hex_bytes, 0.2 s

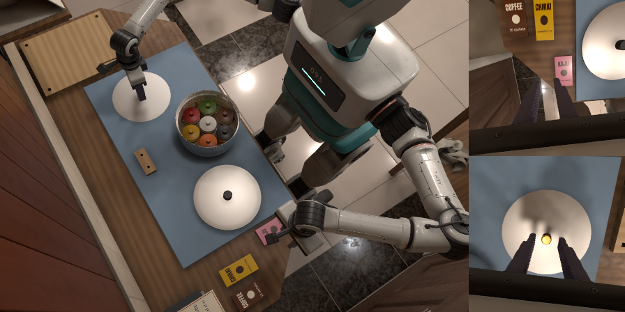R -251 1210 715, 1 100 0, -42 0 91, 46. L 214 1107 203, 0 100 0, -57 0 82, 28. Base. Camera 1259, 6 93 37, 100 -6 0

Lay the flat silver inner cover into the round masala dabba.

7F07FC8C980D8187FAA4A800800800800800800C75800800800
